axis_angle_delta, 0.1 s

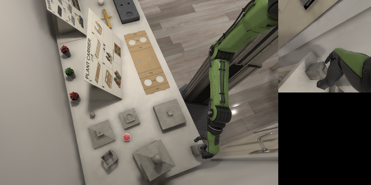R 430 -203 71, 20 -39 -90, 89 46 0, 44, tips 15 7 124, 15 87 126, 6 44 74, -10 40 66. Base. Camera 532 -516 931, -38 -2 -93, -14 99 3

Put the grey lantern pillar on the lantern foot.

position: 0.0 0.1 -0.6; rotation: -0.63 -0.70 -0.34 0.1; gripper: 3.1; thumb: 0.0 1.2 0.0; index: 0.0 -1.0 0.0; middle: 0.0 0.0 0.0; ring: 0.0 0.0 0.0
base: 0.0 0.0 0.0
